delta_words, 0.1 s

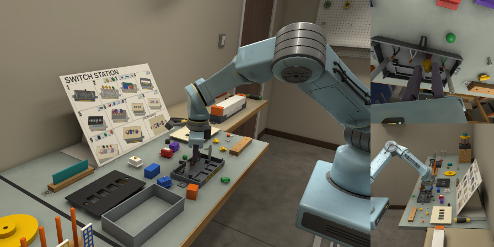R 53 394 797, 0 100 0, 8 0 100, 21. Camera 437, 2 34 94, 100 -5 0

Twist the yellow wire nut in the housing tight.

R right 1 up 16 away 1 ccw 4
